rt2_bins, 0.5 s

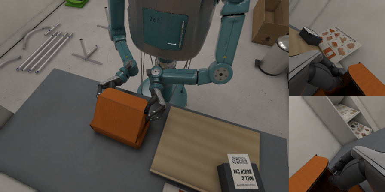R 504 -156 864, 95 29 -13, 29 -96 1, 5, tips 16 34 124, 22 55 126, 4 53 125. L 513 49 866, 93 -36 -10, -36 -93 -1, 0, tips 15 -40 124, 21 -52 126, 4 -53 125. Base. Camera 784 156 1499, -49 -20 -85, -34 94 -3

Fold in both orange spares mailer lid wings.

0 128 128 128 128 128 128 154 128 118 128 128 142 127 128 143 128 128 128 128 128 128 128 255 128 128 128 128 128 128 128 128 128 128 128 128
